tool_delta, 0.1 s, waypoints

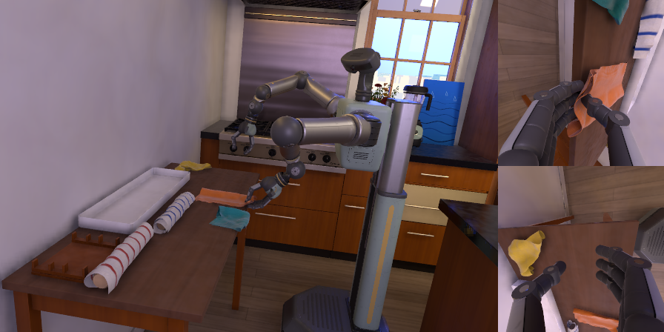R -9 414 1828, -25 97 -1, 96 25 -15, 46, tips 0 -33 145, 23 31 147, 0 31 147, -23 31 147. L 51 532 1383, -72 69 11, -68 -73 10, 0, tips 0 9 147, 23 -5 146, 0 -9 148, -23 -5 147. Base. Camera 545, 2 27 96, 100 -8 0

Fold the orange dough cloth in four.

R500500500499499499501t500500500i500500500m500500500r500500500 L500500501500500500500t500489495i500504499m500508496r500504498 B500500500
